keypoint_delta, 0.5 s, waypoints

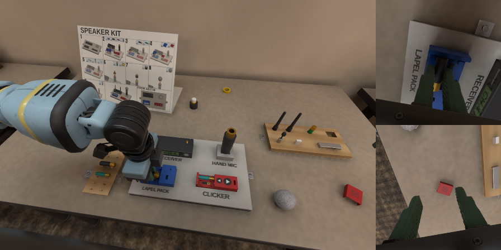R 395 271 159, 0 100 1, 12 -1 99, 48. L -106 432 198, 2 100 0, 13 0 99, 12. Base. Camera 483, 0 75 66, 100 0 0

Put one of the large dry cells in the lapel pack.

R500500500 L503517500494500488497500513 B500500500
